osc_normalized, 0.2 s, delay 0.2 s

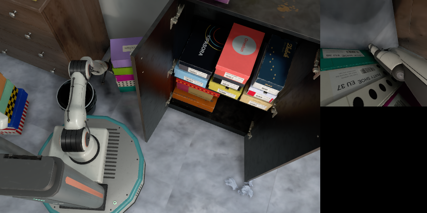R 766 -122 83, 24 -87 -44, 65 48 -59, 0, tips 92 136 113, 33 114 150, 6 120 157, -19 111 150, -45 97 130. Base. Camera -279 -420 1871, 38 2 -92, 5 -100 0

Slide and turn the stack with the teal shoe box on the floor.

[-0.061, 0.024, -0.004, -0.001, 0.028, 0.066, 1.00, 0.000, 0.000, 0.000, -0.001, 0.003, -0.006, 0.000, 0.000, 0.000, 0.000, 0.000, 0.000, 0.000, 0.000, 0.000, 0.000, 0.000, 0.000]
